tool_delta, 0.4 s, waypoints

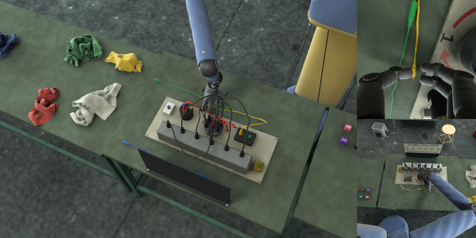R 1 1740 1003, -14 99 -1, -27 -5 -96, 15, tips 0 -19 159, 15 18 160, -15 18 160. Base. Camera 2623, -8 88 47, 100 9 0

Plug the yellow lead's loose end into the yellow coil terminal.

R501500500500499500500t500499500i500500500m500500500 B500500500
